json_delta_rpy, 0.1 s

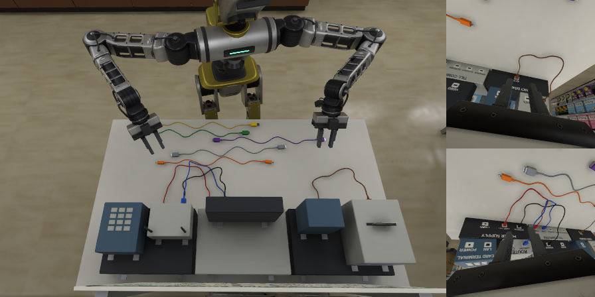R 358 -368 983, 55 20 -81, -34 94 0, 33. L 470 255 976, 58 -13 -80, 21 98 0, 33. Base. Camera 837 -204 1864, -43 8 -90, 20 98 -1

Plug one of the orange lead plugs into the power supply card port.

{"left": {"position": {"x": -1.1, "y": -0.1, "z": 0.3}}}
